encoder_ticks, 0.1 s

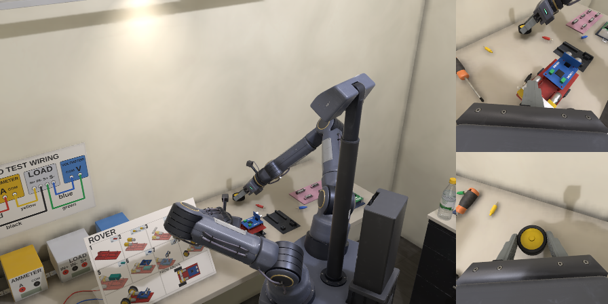R joints 52 46 33 104 48 -2 81, 565 -319 47, 66 25 -71, 20 -97 -15, 56. L joints 21 53 44 120 -114 8 -137, 429 -55 107, 26 -73 -64, -94 -33 0, 0. Torso joints 515. Base. Camera -422 1185 1232, 50 -72 -47, -83 -56 -1
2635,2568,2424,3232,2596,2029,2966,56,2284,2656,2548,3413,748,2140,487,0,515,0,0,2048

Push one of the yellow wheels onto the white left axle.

2437,2517,2186,3203,2645,2212,3084,46,2272,2661,2532,3409,755,2146,486,0,515,0,0,2048
